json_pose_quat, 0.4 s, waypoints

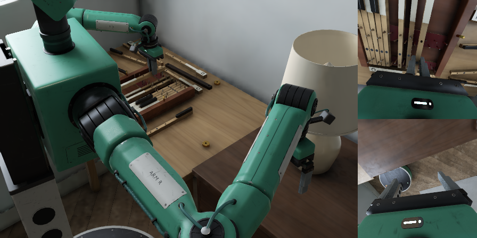R 416 -479 1058, 0 0 -100, 0 -100 0, 110. L 492 429 858, 0 0 -100, -17 99 0, 11. Base. Camera -146 -1037 1824, 36 71 -61, 87 -49 -5
{"right": {"position": [0.416, -0.479, 1.058], "rotation": [0.000, -1.000, 0.000, 0.001], "gripper": 0.110}, "left": {"position": [0.492, 0.429, 0.858], "rotation": [0.002, -0.085, 0.996, 0.001], "gripper": 0.011}, "base": [0.000, 0.000, 0.000]}

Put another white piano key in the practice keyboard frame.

{"left": {"position": [0.493, 0.429, 0.855], "gripper": 0.000}}
